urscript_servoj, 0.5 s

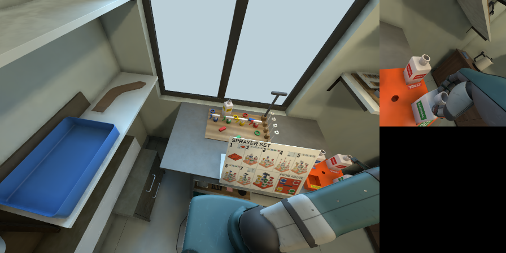R joints 62 51 85 7 0, 388 -589 142, 0 -1 -100, 46 -89 1, 29, tips 14 23 124, 23 68 125, 6 68 124. Torso joints 671. Base. Camera 12 189 855, 60 11 -79, 19 -98 0
servoj([1.0851, 0.8920, 1.4826, 0.1160, 0.0029])
rq_move(177)
set_thumb([0.014, 0.023, 0.124])
set_index([0.023, 0.068, 0.125])
set_middle([0.006, 0.068, 0.124])
set_torso([0.671])
set_base([0.000, 0.000, 0.0000])

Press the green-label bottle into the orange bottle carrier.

servoj([1.0860, 0.8063, 1.5091, 0.1623, 0.0014])
rq_move(216)
set_thumb([0.016, 0.033, 0.123])
set_index([0.023, 0.064, 0.124])
set_middle([0.006, 0.064, 0.124])
set_base([0.000, 0.000, 0.0001])
